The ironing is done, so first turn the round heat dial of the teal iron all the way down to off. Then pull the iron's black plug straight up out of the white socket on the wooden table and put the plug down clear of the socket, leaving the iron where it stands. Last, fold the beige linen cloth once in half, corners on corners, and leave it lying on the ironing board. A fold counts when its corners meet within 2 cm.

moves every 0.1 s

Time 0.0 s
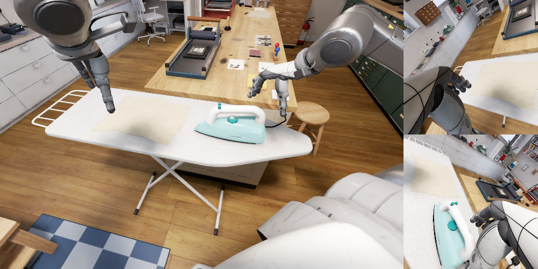C546 R546581362500600500447500585104t509490633i525612635m507613635r489613631e633554303 L439560342500600500553500416104t509510633i525388635m506387635r489387631e391486262

R500499498 L500499498
hold
R499499500499502501500
R498498501497504503500
R496498503495507506500
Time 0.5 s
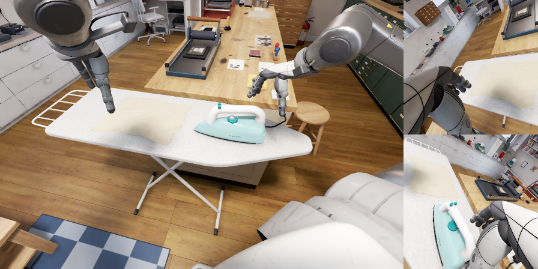C546 R545581363498600498449501586104t509490633i525612635m507613635r489613631e633554303 L439560342500600500554500416104t509510633i525388635m506387635r489387631e391486262

R495498506493511508500e497502507
R495498508491514510500e496502508
R494498510489517512500e496504509
R493498513487520514500e495502510
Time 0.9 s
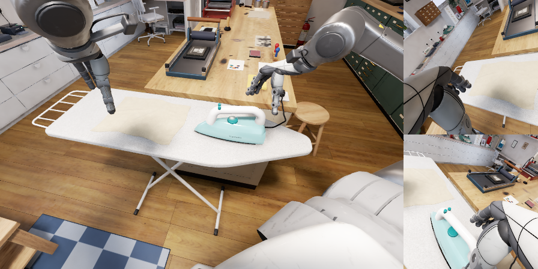C546 R542581367480597485468508595104t509490633i525612635m507613635r489613631e631555306 L439560342500600500554500416104t509510633i525388635m506387635r489387631e391486262

R492497516485524515500e495503512
R492495519484526516500e493499513
R493495521482529517500e492500514
R494494525480532518500e492499514
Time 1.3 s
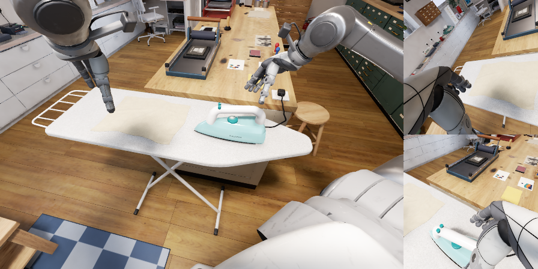C546 R538579375451584476501529596104t509490633i525612635m507613635r489613631e629555311 L439560342500600500554500416104t509510633i525388635m506387635r489387631e391486262

R495495528478535518500e490500517
R497494531477537518500e489499518
R499494534476540518500e491498515
R502494537475542519500e490495516
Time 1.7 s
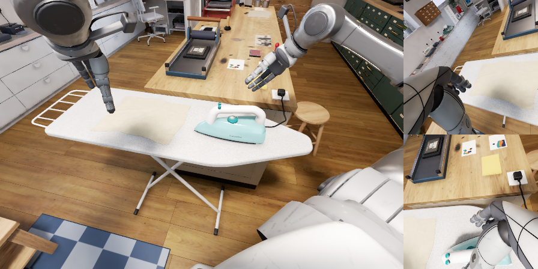C546 R536576389421560486535563569104t509490633i525612635m507613635r489613631e625555317 L439560342500600500554500416104t509510633i525388635m506387635r489387631e391486262

R505494539474544518500e489494517
R509495540473545518500e489495517
R513496541472547517500e488495516
R518497540472548517500e488493516 Le502501503
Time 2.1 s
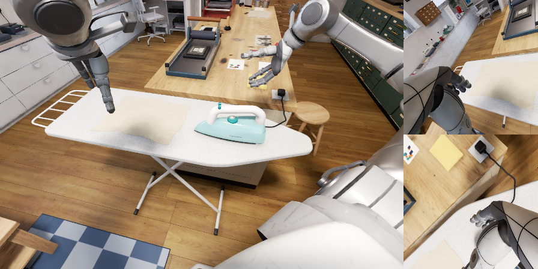C546 R538574405410541516543588519104t509490633i525612635m507613635r489613631e621553323 L439559342500600500554500416104t509510633i525388635m506387635r489387631e391486262

R522497538472549516500e489492514
R525496536472550516500e489490514 Le501501502
R528496533472550516500e489490513
R531496529473549515500e490490511
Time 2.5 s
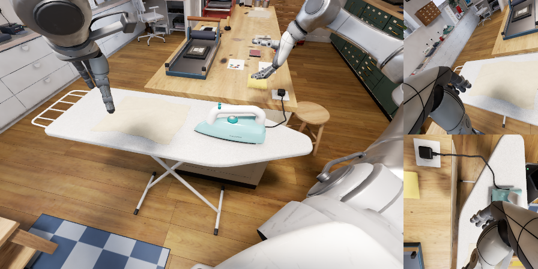C546 R551573425433538563507588454104t509490633i525612635m507613635r489613631e617548328 L439560342500600500554500416104t509510633i525388635m506387635r489387631e391486262

R533495525473548515500e489490512
R534494521474548515500e490490510
R534492517476547515500e491491509
R533491513477546515500e492492508
